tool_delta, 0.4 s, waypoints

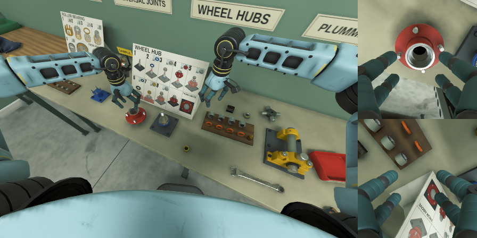R 142 385 359, 0 100 0, -83 0 -56, 50, tips 19 -33 131, 19 33 131, -19 34 131, -19 -33 131. L -241 448 383, 0 100 -1, 100 0 -10, 55, tips 19 36 131, 19 -35 131, -19 -35 131, -19 35 131. Base. Head 6 57. Camera 572, 0 84 55, 100 0 0

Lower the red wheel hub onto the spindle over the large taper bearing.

R500500500500500500501t500499500i500500500m500500500r500500500 L499499518500501500504t500502500i500498500m500498500r500502500 B500500500
